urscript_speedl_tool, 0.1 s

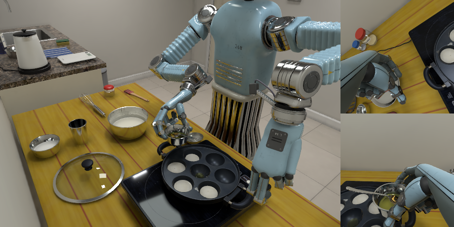R 23 497 700, 31 78 -54, -88 1 -48, 83, tips 16 35 127, 27 137 127, 7 132 127, -10 65 58, -22 62 51. L 238 430 419, 45 81 38, 49 -58 65, 48, tips 14 -61 129, 25 -126 128, 7 -126 128, -10 -63 64, -21 -62 56. Camera 1458, 0 52 86, 100 0 0

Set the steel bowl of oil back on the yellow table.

speedl(in_tool([-0.153, 0.074, -0.126, -0.24, 0.01, 0.31]), a=5) # right
rq_move(94) # right
set_thumb([0.000, 0.000, 0.000]) # right
set_index([0.000, 0.000, 0.000]) # right
set_middle([0.000, 0.000, 0.000]) # right
set_ring([0.000, 0.000, 0.000]) # right
set_little([0.000, 0.000, 0.000]) # right
speedl(in_tool([-0.149, -0.009, -0.028, 0.38, 0.22, 0.28]), a=5) # left
rq_move(138) # left
set_thumb([0.000, 0.000, 0.000]) # left
set_index([0.000, 0.000, 0.000]) # left
set_middle([0.000, 0.000, 0.000]) # left
set_ring([0.000, 0.000, 0.000]) # left
set_little([0.000, 0.000, 0.000]) # left
